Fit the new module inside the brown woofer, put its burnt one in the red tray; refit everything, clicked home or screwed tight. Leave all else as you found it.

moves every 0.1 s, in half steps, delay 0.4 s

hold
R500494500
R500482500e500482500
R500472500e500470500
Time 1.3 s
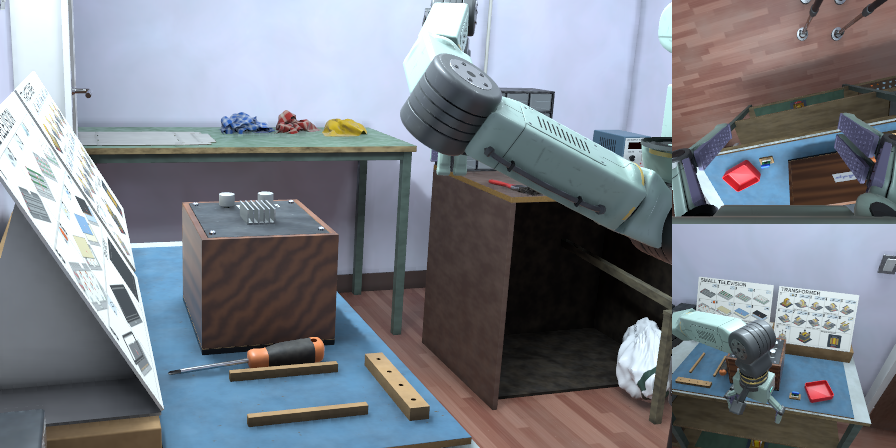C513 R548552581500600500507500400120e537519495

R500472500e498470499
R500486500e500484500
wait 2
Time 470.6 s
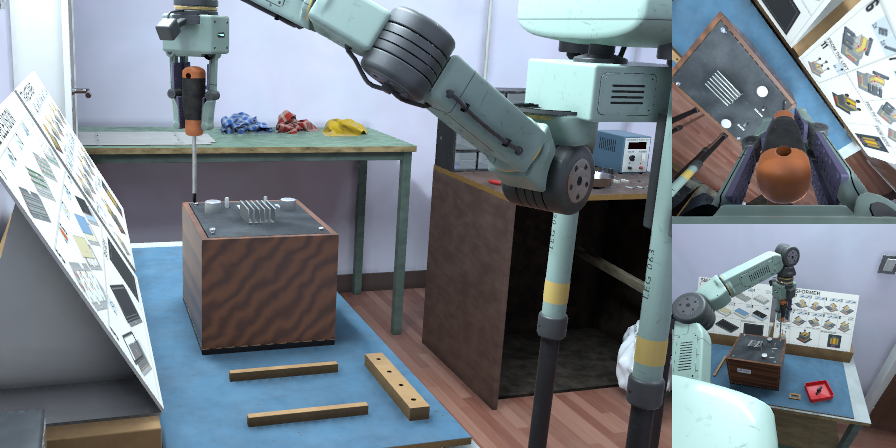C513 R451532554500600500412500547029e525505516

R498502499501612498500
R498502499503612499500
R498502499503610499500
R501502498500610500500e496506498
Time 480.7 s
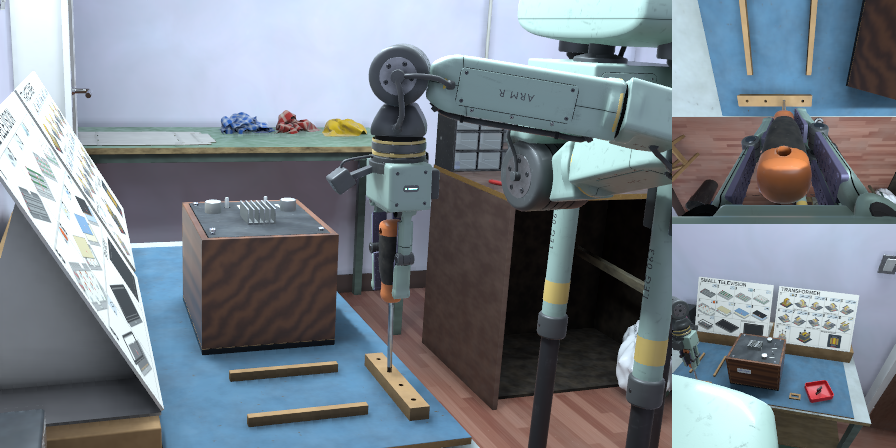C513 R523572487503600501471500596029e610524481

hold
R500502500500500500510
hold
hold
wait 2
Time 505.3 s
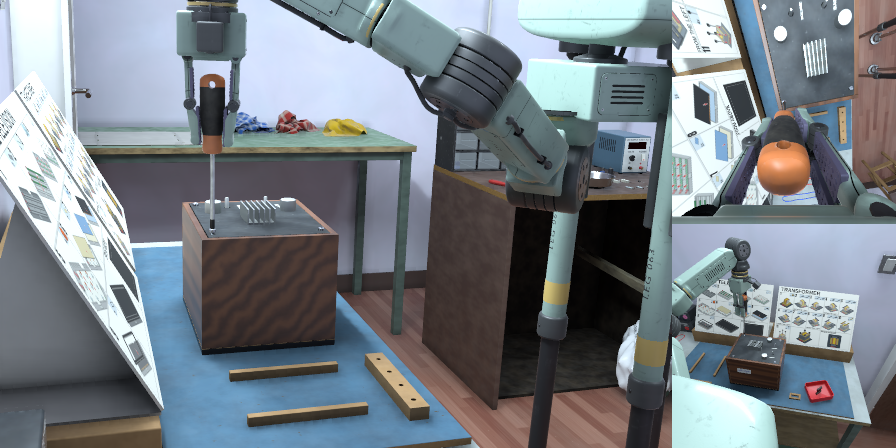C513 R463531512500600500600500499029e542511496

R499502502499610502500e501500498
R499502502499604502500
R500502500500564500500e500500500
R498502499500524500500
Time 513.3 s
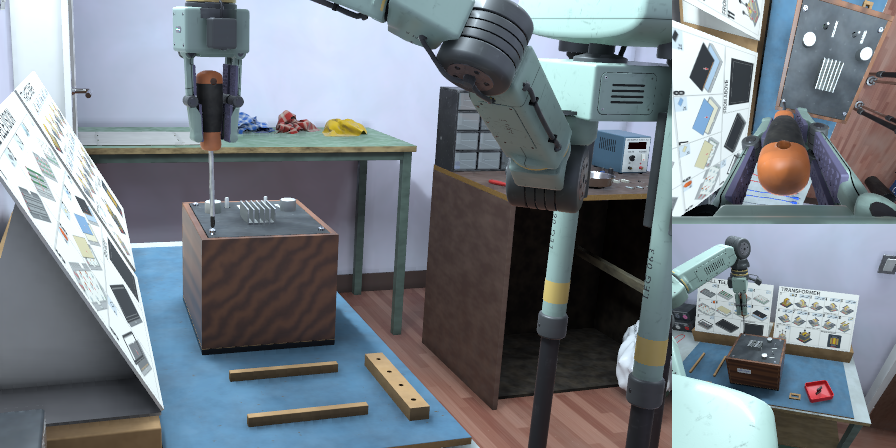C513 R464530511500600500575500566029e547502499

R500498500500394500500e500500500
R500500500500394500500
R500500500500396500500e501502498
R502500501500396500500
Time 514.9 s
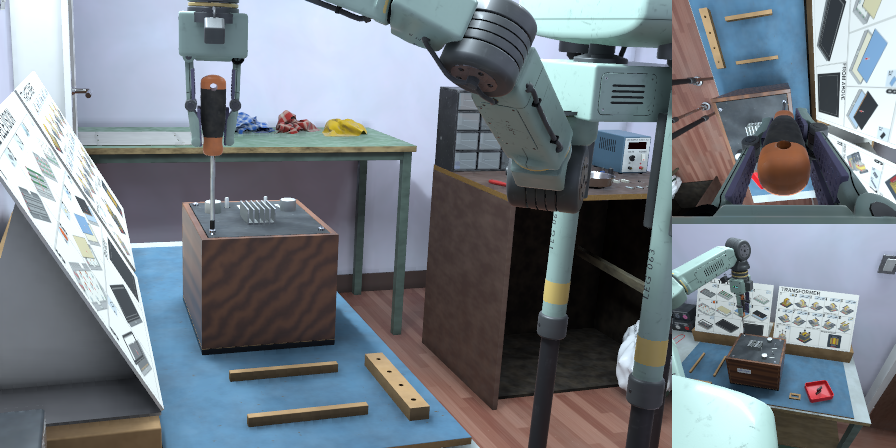C513 R464531512500600500400500498029e547503498

R500502500500612500500
R498502499500610500500
R498502499501612498500
R498502499501610498500e494510499
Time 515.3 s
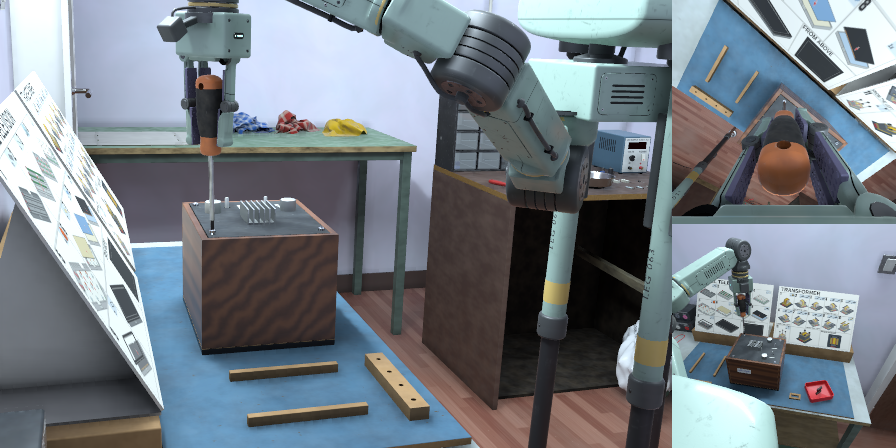C513 R464531512500600500423500564029e545506497

R500502500500610500500
R500502500500610500500e501502498
R500502500500610500500e502498501
R498502499501610498500e501498503
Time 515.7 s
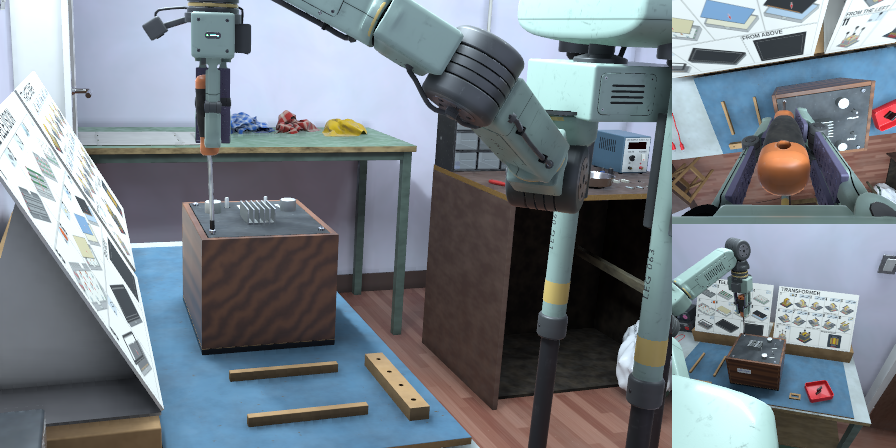C513 R464531511500600500496500600029e543511496

R498502499501612498500e499500502
R498502499500610500500e500500500
R500502500500610500500e503500499
R500502500500610500500
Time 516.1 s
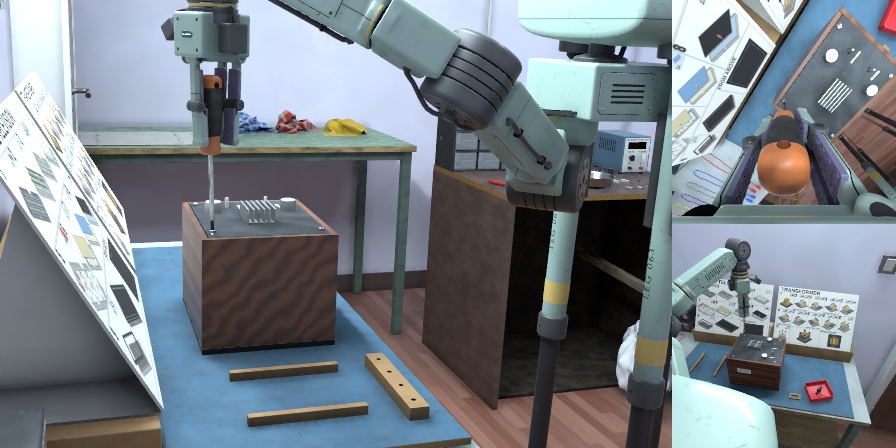C513 R464531511500600500569500572029e543511496

R500502500500610500500e500500500
R500502500500612500500e502496501
R500502500500610500500
R499502502500610500500e500500500
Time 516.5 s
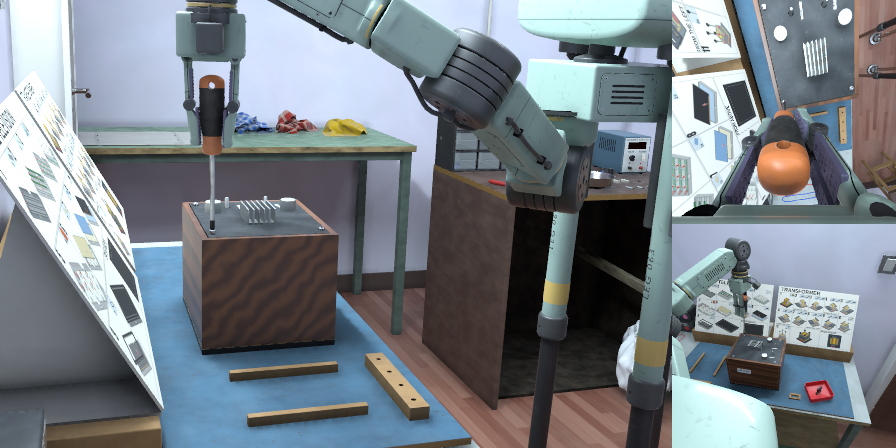C513 R463531511500600500600500499029e542511496

R499502502500612500500
R500502500500604500500e500498500
R500502500500566500500
hold
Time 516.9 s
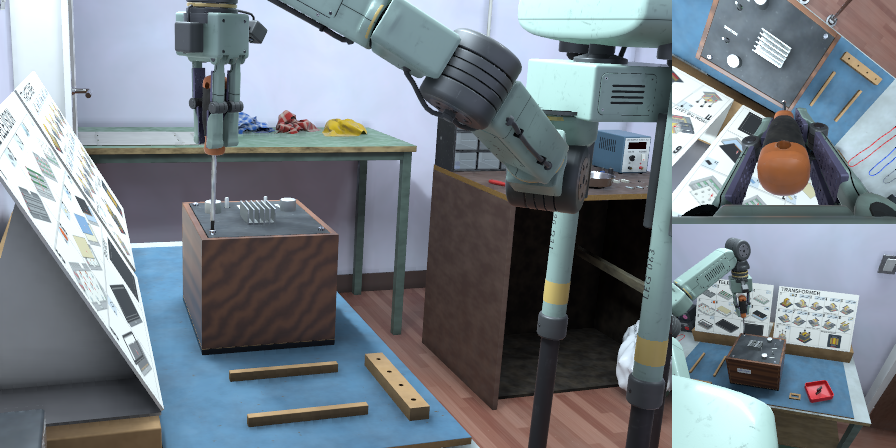C513 R463531512500600500568500426029e542511496

hold
hold
R498496499500490500500
R498490499500474500500
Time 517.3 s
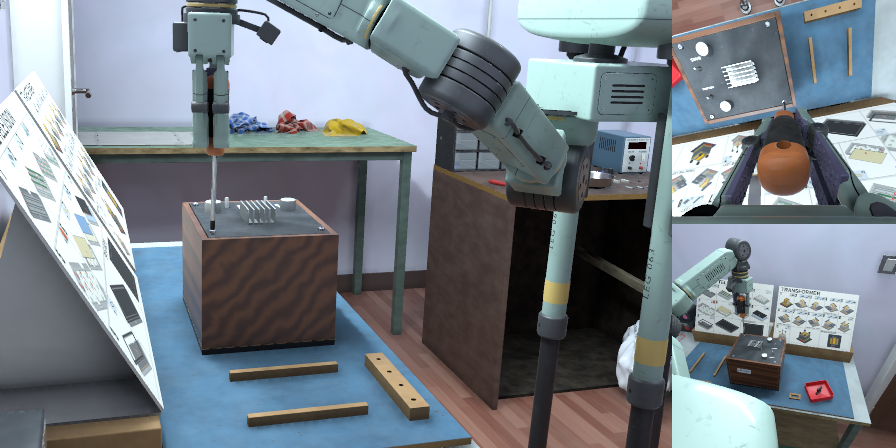C513 R463531512500600500505500400029e542511496

R500490500498442499500
R499494502497412501500
R500500500499398502500
R501500498500396500500e514476507
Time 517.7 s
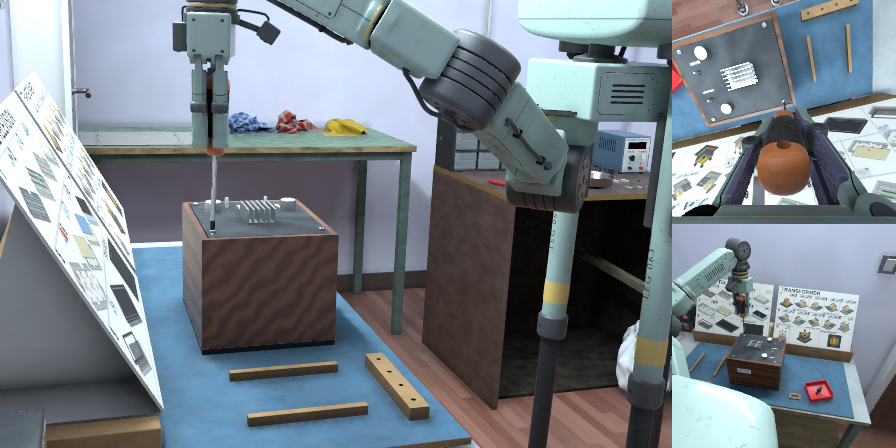C513 R463531512500600500506500400029e542511496

R501498498502394501500
R500498500500394500500
R500500500500396500500
R500500500500396500500
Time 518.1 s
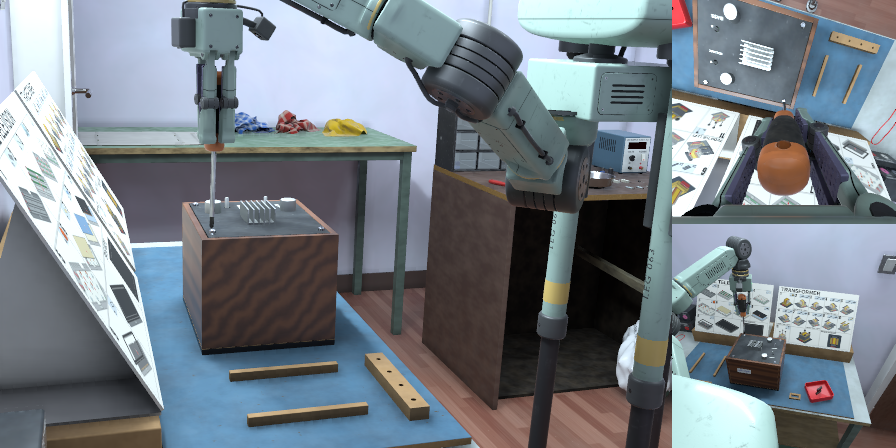C513 R463530512500600500566500425029e544506498

R502500501500394500500e506494501
R503498499500394500500
R501500498500394500500e501502498
R500498500500396500500e498504499
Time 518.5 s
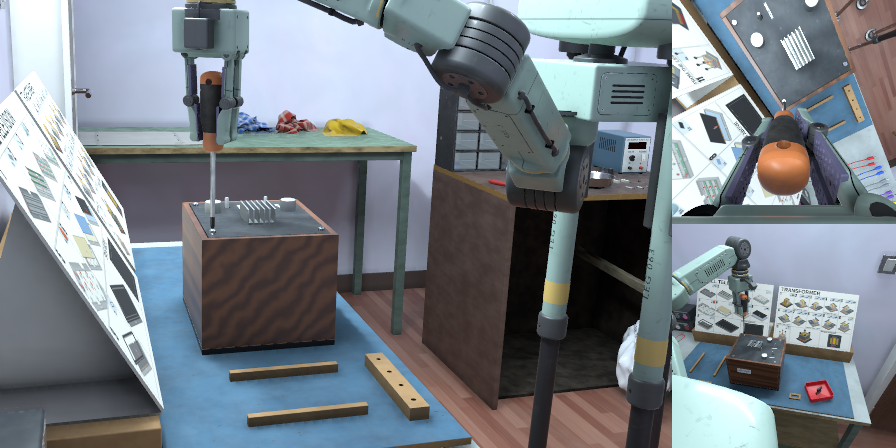C513 R463530511500600500599500484029e546503499

R500500500500394500500
R502500501500394500500e503500499
R502500501500396500500
R500500500500394500500e499504497
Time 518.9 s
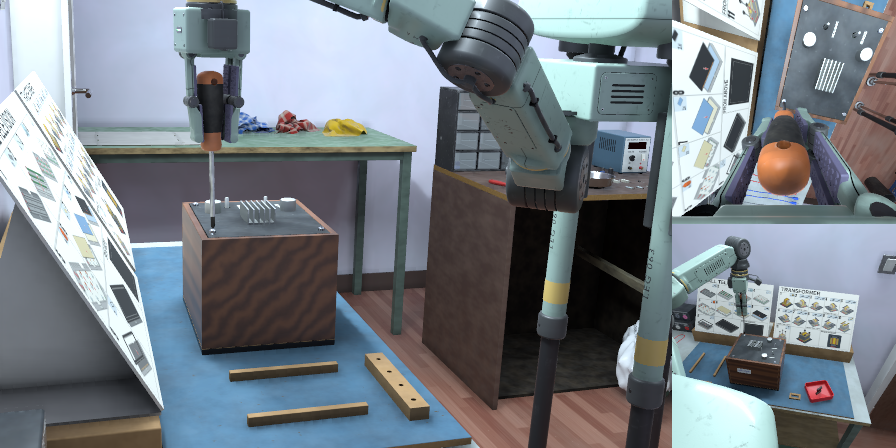C513 R464530511500600500582500558029e547502499

R500498500498396499500e501504498
R500500500500392500500
R500500500500394500500e500500500
R502498501500396500500
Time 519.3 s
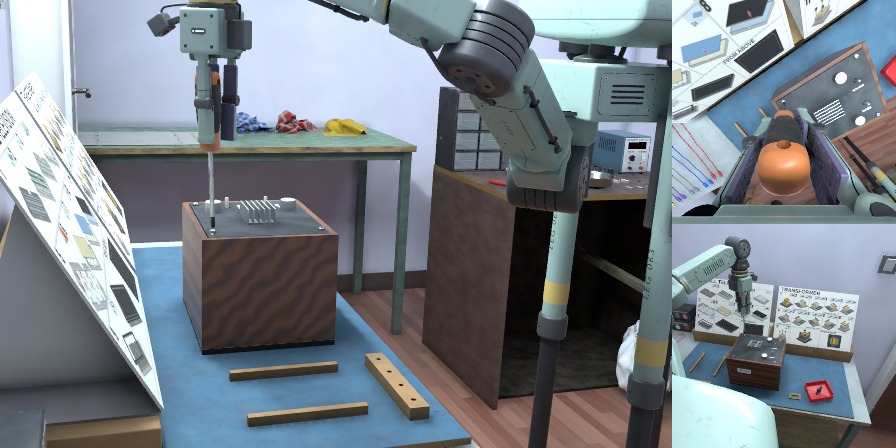C513 R464530512500600501517499599029e547501499

R499500502500394500500e497506496
R499498502500394500500
R500500500500396500500e498504499
R500500500498398499500e498504499
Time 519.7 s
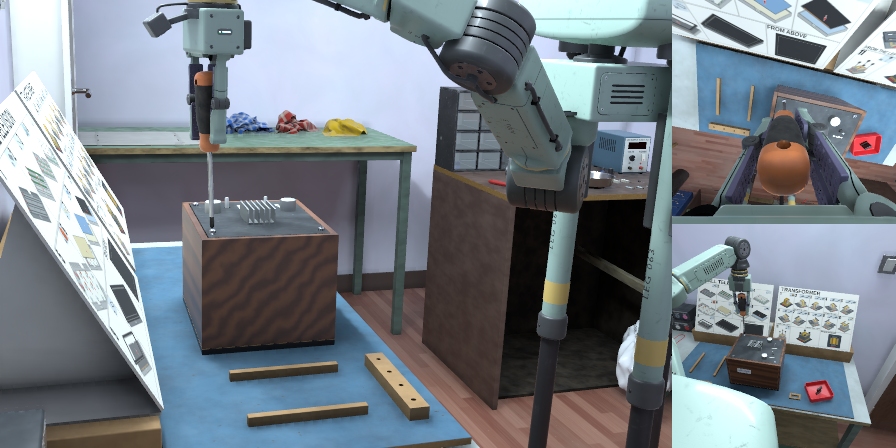C513 R464530512500600500443500582029e547501499

R500506500500422500500
R499510502500456500500
R500506500500520500500
R500504500500578500500
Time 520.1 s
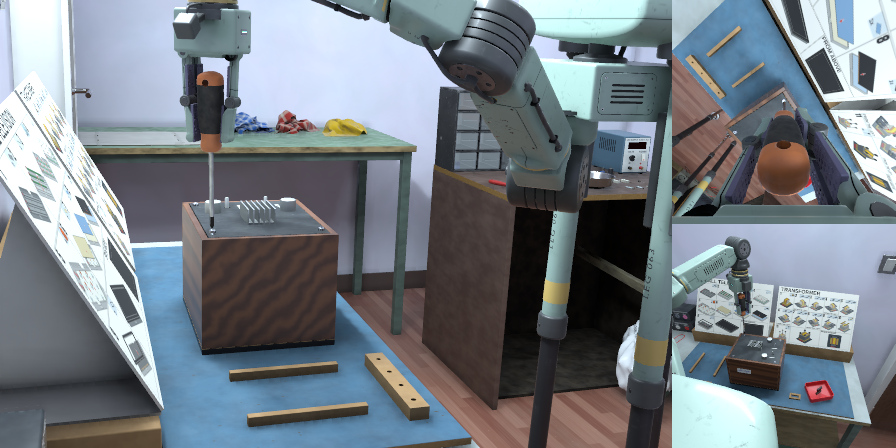C513 R464530512500600500402500519029e547501499

R500502500500606500500
R500502500500610500500
R501502498502610501500
R501502498502610501500
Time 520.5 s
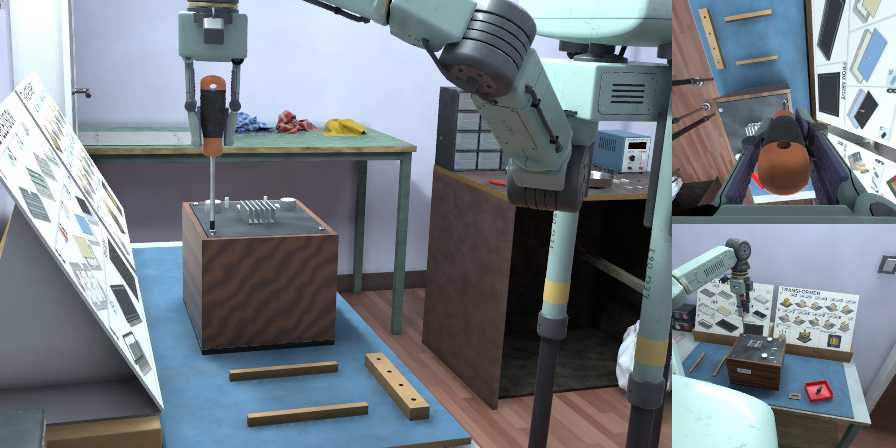C513 R464531512500600500400500491029e547502499

R500502500500610500500
R498502499500612500500
R498502499501614498500
R498502499501612498500e496510500
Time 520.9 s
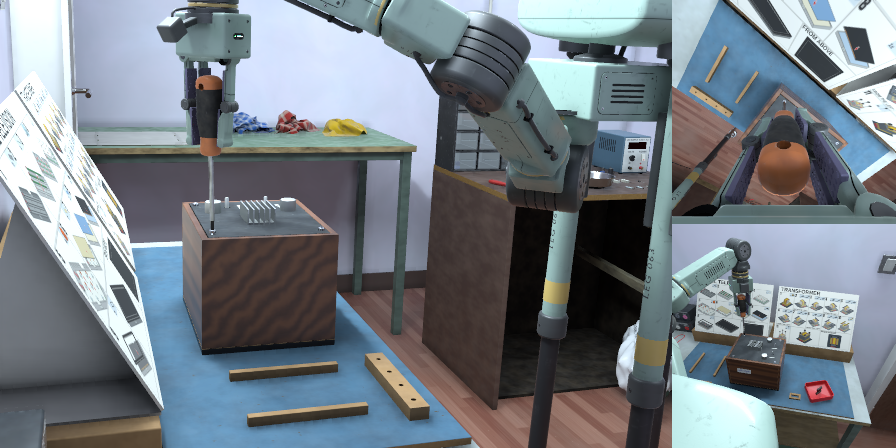C513 R464531512500600500424500565029e545507497

R500502500500610500500
R500502500500612500500e501502498
R498502499500608500500e502498501
R498502499501610498500e501498503
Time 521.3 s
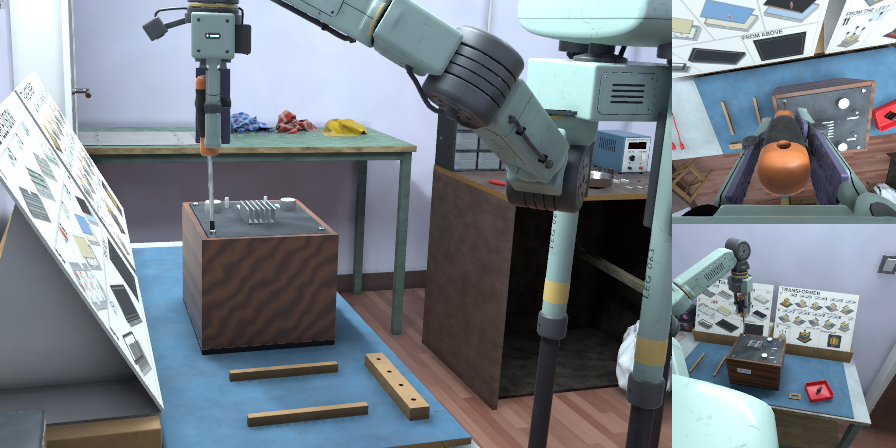C513 R464531511500600500505500600029e543511496

R498502499500612500500e500500500
R500502500500610500500e498500499
R500502500500610500500e500500500
R500502500500610500500e500500500
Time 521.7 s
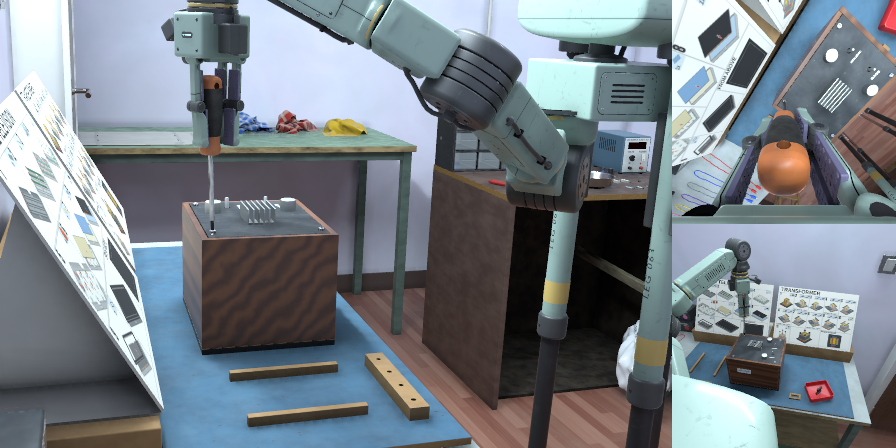C513 R464531511500600500569500572029e543511496

R498502499500612500500e500500500
R498502499500612500500e497500501
R500502500500610500500e500500500
R499502502500610500500e500500500
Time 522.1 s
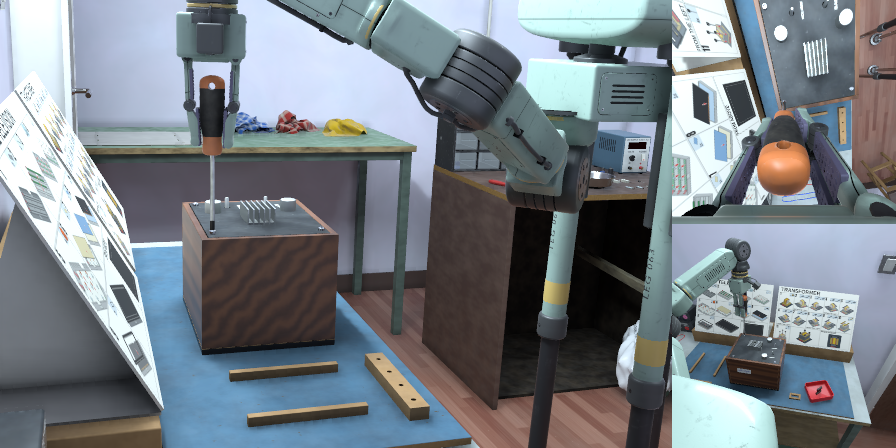C513 R463531512500600500600500499029e543511496

R499502502500612500500e500500500
R500502500500602500500
R500502500499566502500e501500498
hold
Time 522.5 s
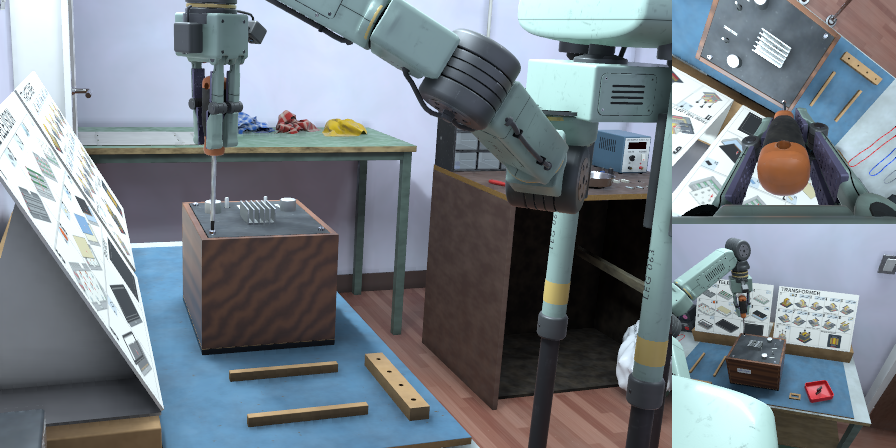C513 R463532512500600500559500419029e542511496

R500502500500504500500
hold
hold
R500496500500490500500
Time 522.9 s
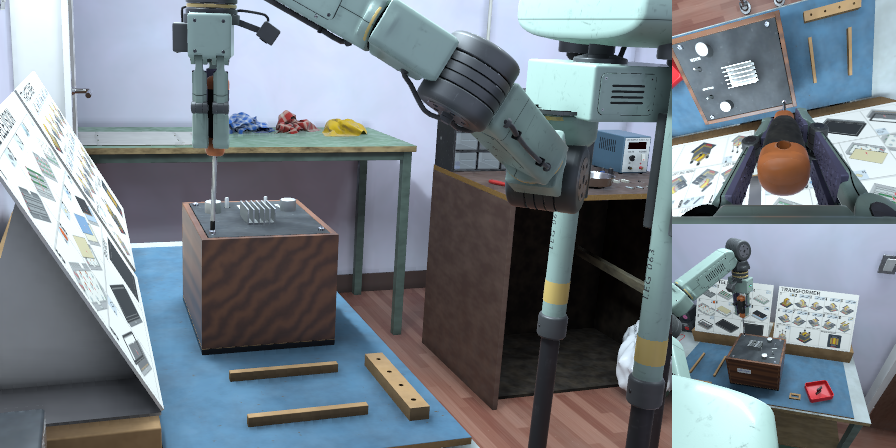C513 R463532512500600500505500400029e542511496

R498490499500474500500
R500490500500442500500
R500496500500412500500
R500500500498396499500
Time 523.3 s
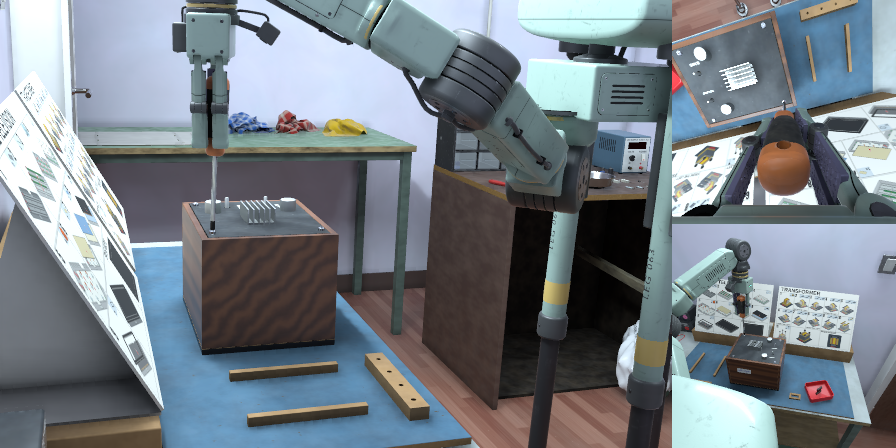C513 R463532512500600500504500400029e542511496

R500500500500394500500
R501498498499392502500
R501498498500394500500e513474509
R500498500500396500500
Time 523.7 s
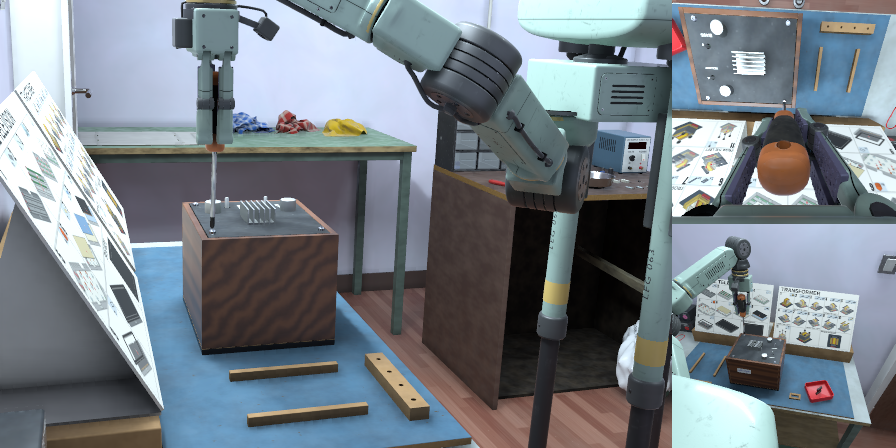C513 R463530512500600500542500409029e543509497

R500500500500394500500
R501500498500394500500e504496500
R503498499500394500500
R502500501500394500500e504496502
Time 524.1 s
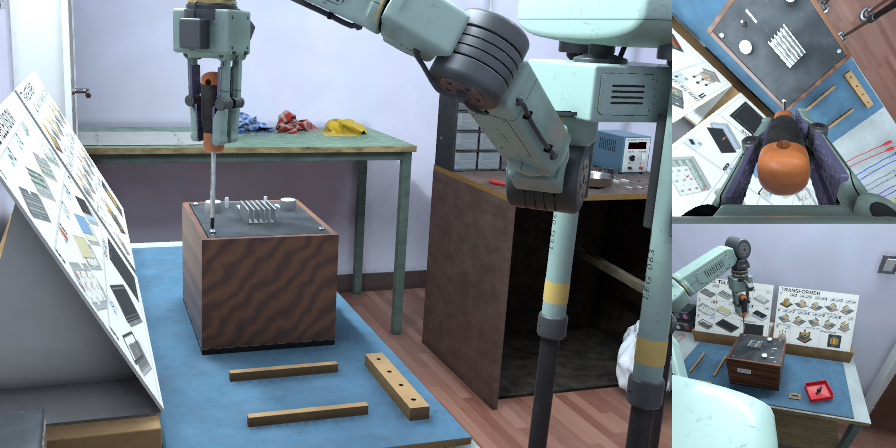C513 R463530511500600500597500474029e546503499

R502500501500394500500e500502500
R500500500500394500500
R500500500500394500500e499502497
R500498500500394500500
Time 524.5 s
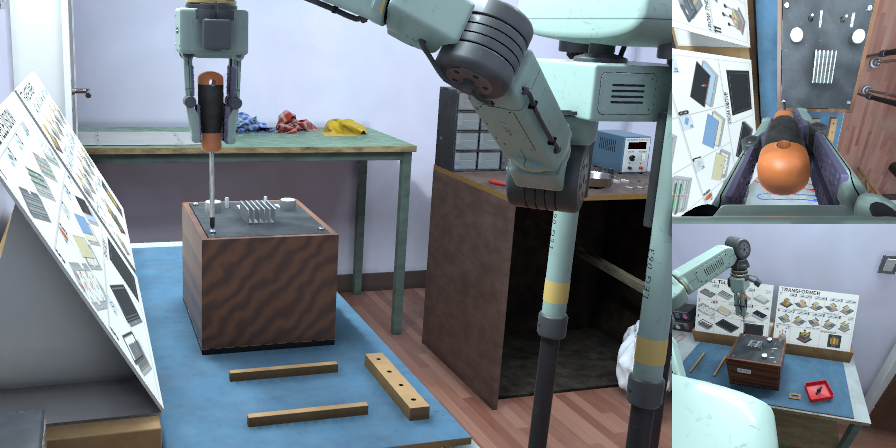C513 R464530511500600500587500549029e547501499

R500500500500396500500e499504497
R500498500500394500500e498504499
R500500500500394500500e500500500
R502500501498396499500e500500500
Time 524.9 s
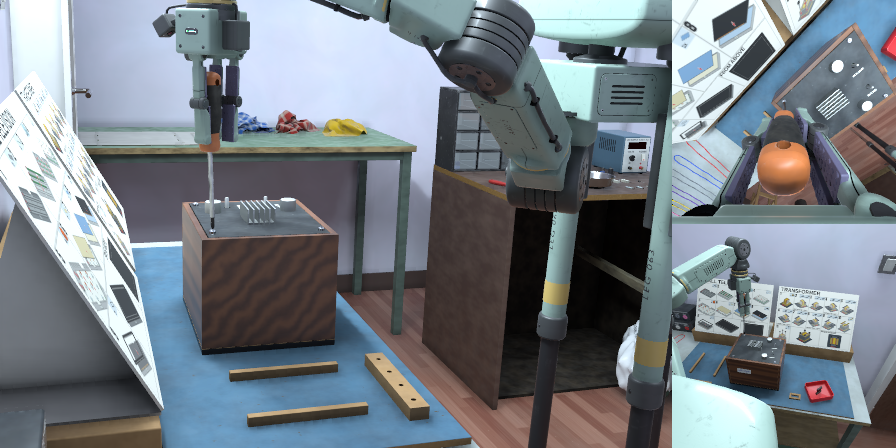C513 R464530511500600500536500593029e547502499

R502500501498394499500
R499500502500396500500e498504499
R499498502500394500500
R500500500500394500500e498504499
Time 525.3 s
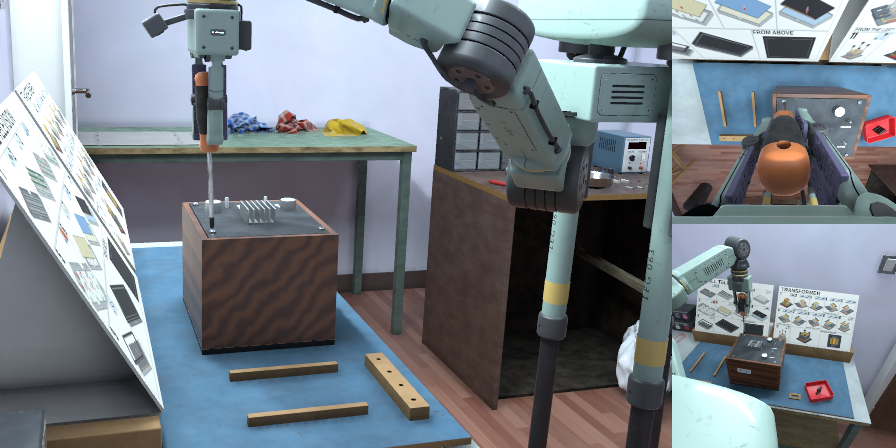C513 R464530511500600501460499592029e547502499

R500498500500398500500e499504497
R500506500500424500500
R499510502500458500500
R500508500500520500500
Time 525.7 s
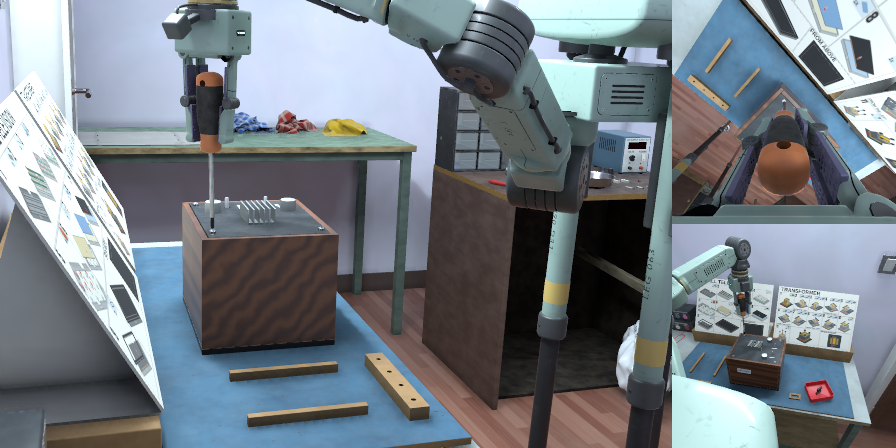C513 R464530512500600500408500538029e547502499

R500502500500578500500
R500502500500604500500
R500502500500610500500
R501502498502610501500
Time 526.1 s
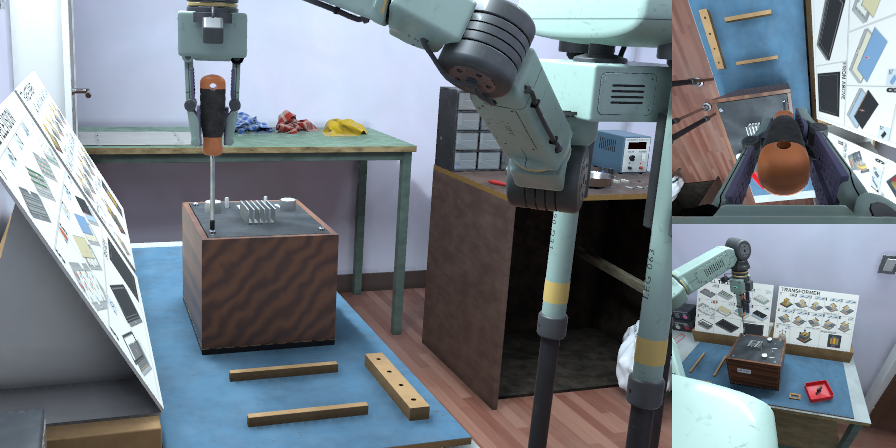C513 R464531512500600500401500483029e547502499

R501502498502612501500
R500502500500610500500
R498502499500612500500
R498502499500612500500
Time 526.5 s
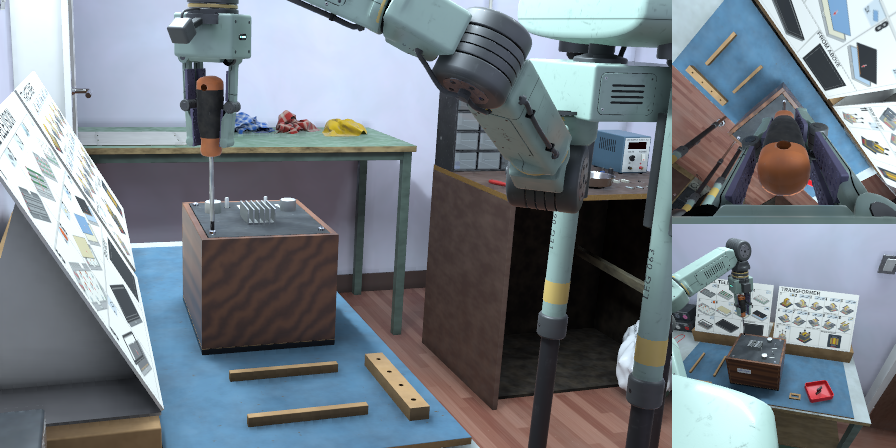C513 R464532512500600500418500557029e545507497

R498502499500612500500e495510497
R498502499500610500500
R498502499500610500500e500502500
R498502499500612500500e502498501
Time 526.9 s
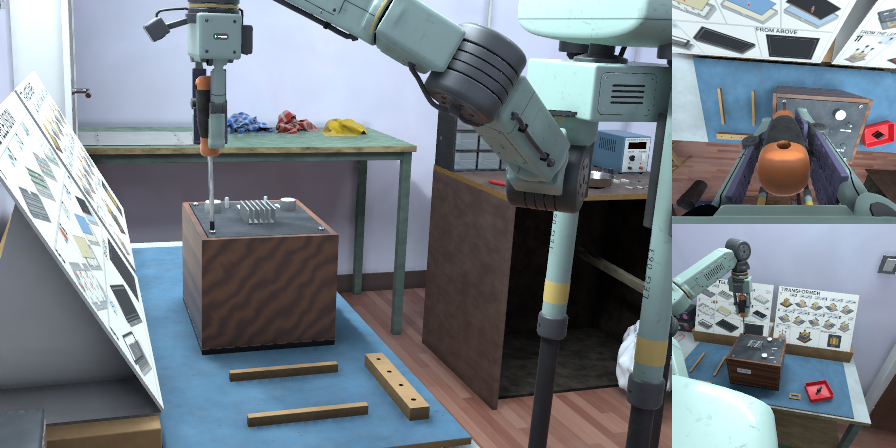C513 R464532511500600500485500599029e543511496

R500502500500610500500e502498501
R500502500500610500500e500500500
R498502499500612500500e500500500
R498502499501610498500e497500501
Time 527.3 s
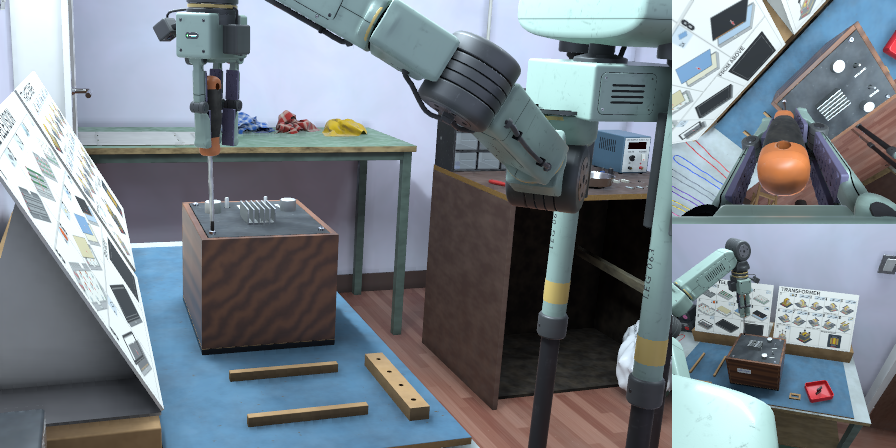C513 R464532511500600500562500578029e542511496

R498502499500610500500e500500500
R500502500500610500500e500500500
R499502502500610500500e500500500
R499502502500610500500e500500500
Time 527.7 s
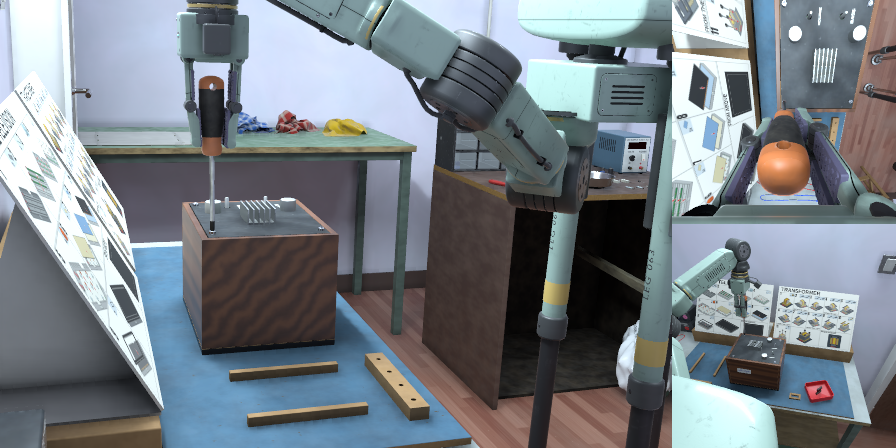C513 R463532511500600500600500508029e542511496

R499502502500612500500e500500500
R500502500500612500500e503500499
R500502500500604500500
R500502500500566500500
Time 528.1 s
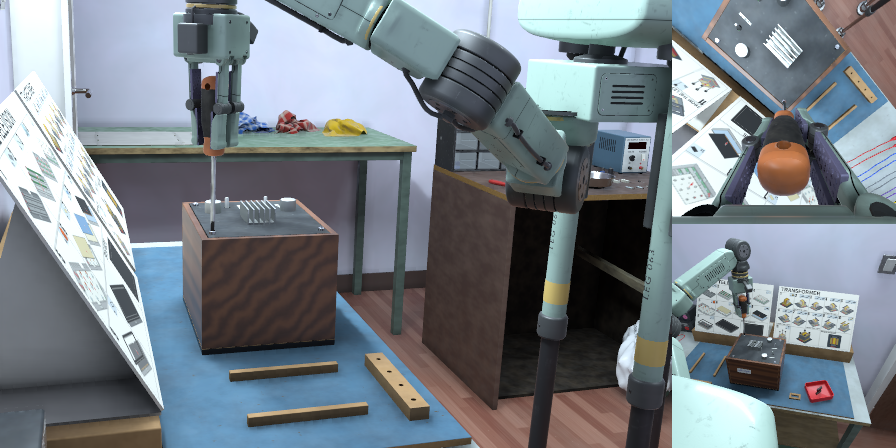C513 R463532512500600500581500442029e542511496

R500502500500524500500
hold
hold
R500496500500490500500e504488505
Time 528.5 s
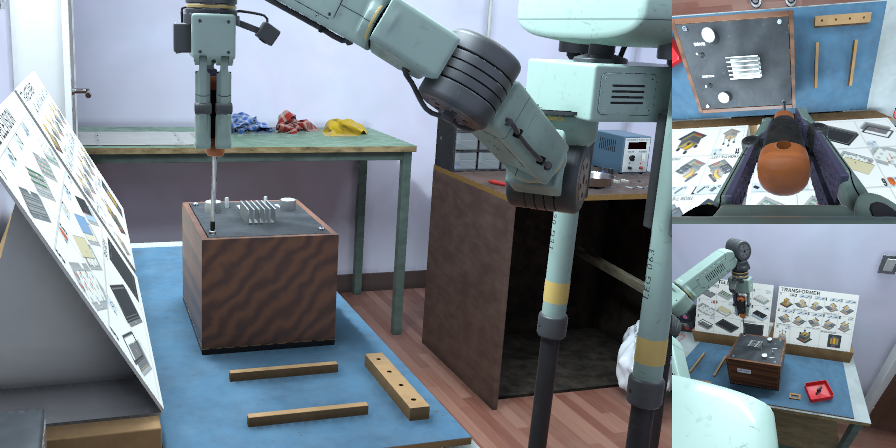C513 R463532512500600500514500401029e542512496

R500490500500476500500
R500490500500444500500
R500496500500412500500
R499500497498398499500
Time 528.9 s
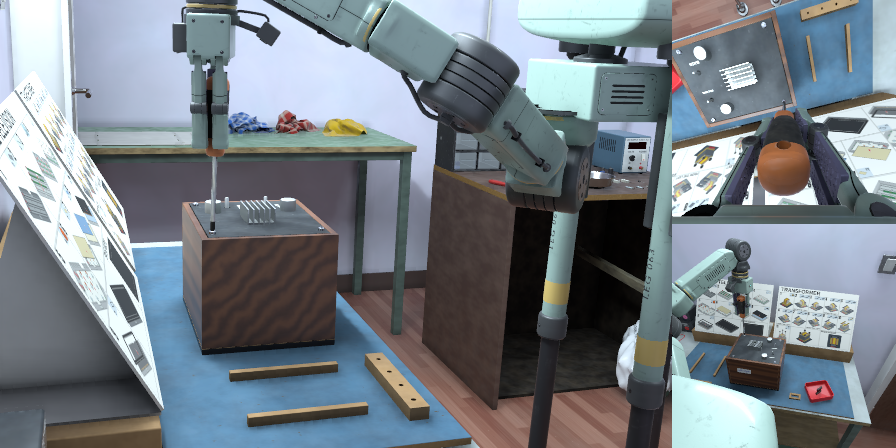C513 R463532512500600500504500400029e542512495

R500498500500396500500
R500498500500394500500
R501500498500394500500
R500500500500396500500
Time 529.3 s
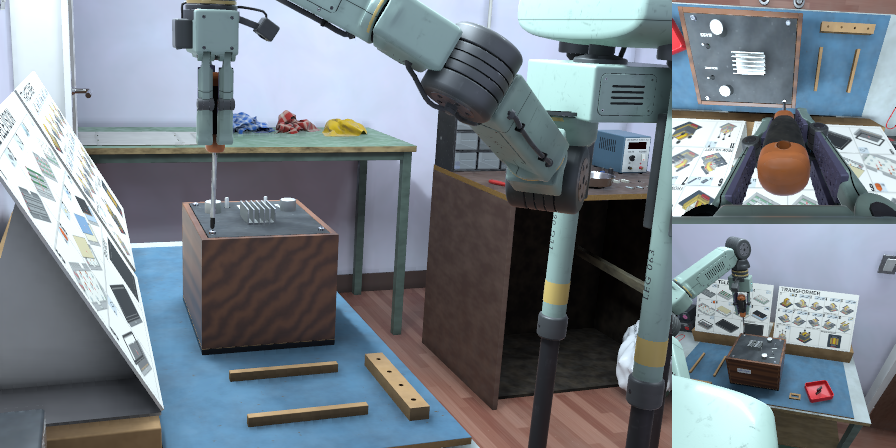C513 R463531512500600500542500409029e543509497

R502500501500394500500e515472510
R502498501499396502500e509484505
R501498498500394500500
R501500498500396500500e502498501
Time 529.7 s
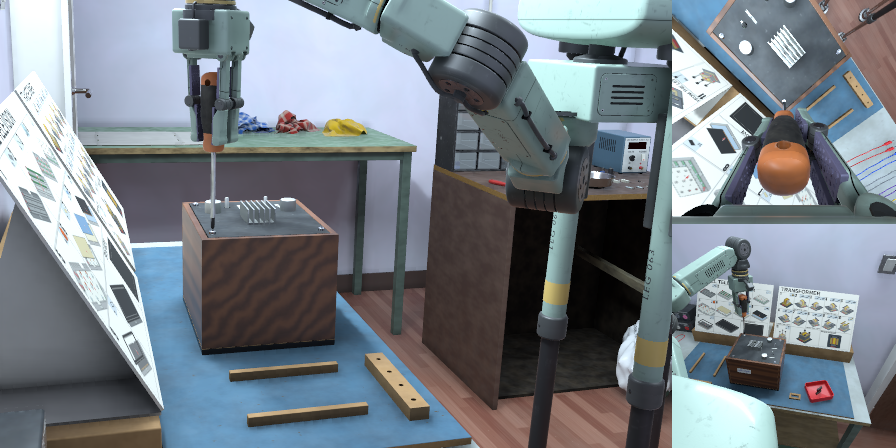C513 R463531511500600500597500474029e546504498

R500498500500396500500e497504496
R502500501500396500500
R500500500500396500500e499504497
R500500500500394500500
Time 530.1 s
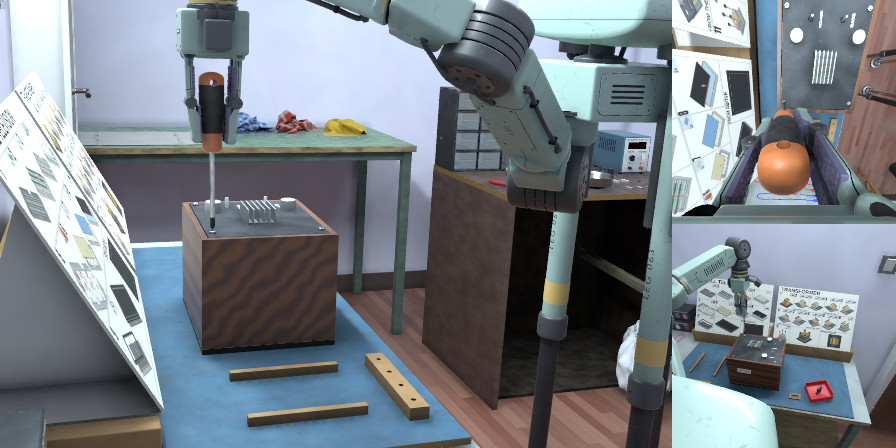C513 R463530511500600500587500550029e547501499

R500500500500394500500e498502499
R502498501500394500500e500502500
R502500501500396500500e500500500
R500500500500396500500e498502499
